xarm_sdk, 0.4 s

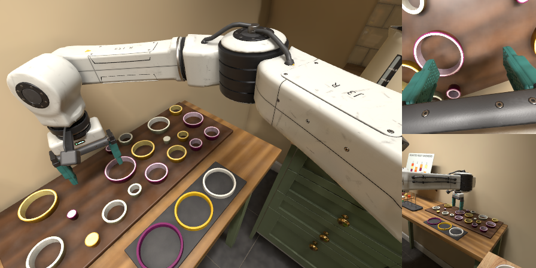R 891 159 60, 0 0 -100, 8 100 0, 94. Base. Camera 507 143 448, 56 -45 -69, -63 -78 0
arm.set_servo_cartesian([891.4, 158.6, 59.5, 179.9, 0.1, 175.5])
arm.set_gripper_position(850)
base.move(0.0, 0.0, 0.0)

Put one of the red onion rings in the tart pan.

arm.set_servo_cartesian([883.1, 118.0, 57.4, 180.3, 0.0, 162.2])
arm.set_gripper_position(796)
base.move(0.2, 0.0, 0.0)
